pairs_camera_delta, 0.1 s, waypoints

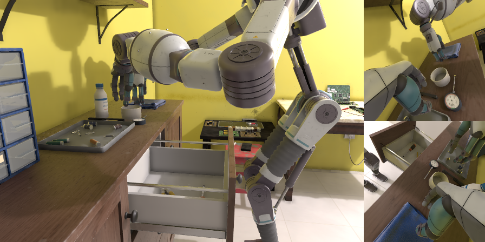R -194 -122 1341, 7 74 67, -11 68 -73, 58, tips 21 18 153, 30 96 155, 6 97 154. L -230 -88 1062, -9 91 39, 51 38 -77, 44, tips 21 -26 153, 30 -90 154, 6 -90 154. Camera 520, -1 -97 -26

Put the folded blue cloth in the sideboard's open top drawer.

R: position x=+0 y=-31 z=+2 rotation rx=-3.8 ry=+0.8 rz=+0.7 grip=+2 thumb thumb_x=+0 thumb_y=+0 thumb_z=+0 index index_x=+0 index_y=+2 index_z=+0 middle middle_x=+0 middle_y=+1 middle_z=+0 | L: position x=+1 y=+0 z=+0 rotation rx=-0.2 ry=+0.2 rz=-0.1 thumb thumb_x=+0 thumb_y=+2 thumb_z=+0 index index_x=+0 index_y=-1 index_z=+0 middle middle_x=+0 middle_y=-1 middle_z=+0
